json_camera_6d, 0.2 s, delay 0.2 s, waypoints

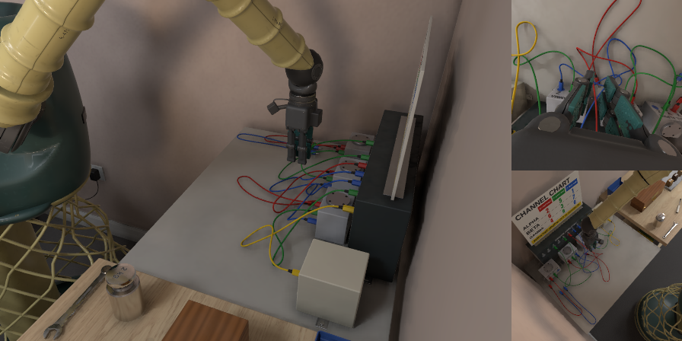R 114 -44 1053, 1 83 55, 44 -50 75, 20. Base. Camera 709, 0 -83 -55
{"arm": {"position": [0.114, -0.044, 1.053], "rotation": [-0.898, -0.234, 0.373, 0.440, -0.499, 0.747], "gripper": 0.020}, "base": [0.000, 0.000, 0.000]}

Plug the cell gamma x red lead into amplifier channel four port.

{"arm": {"position": [0.079, 0.000, 1.063], "rotation": [-0.892, -0.246, 0.379, 0.452, -0.494, 0.743], "gripper": 0.020}, "base": [0.000, 0.000, 0.001]}
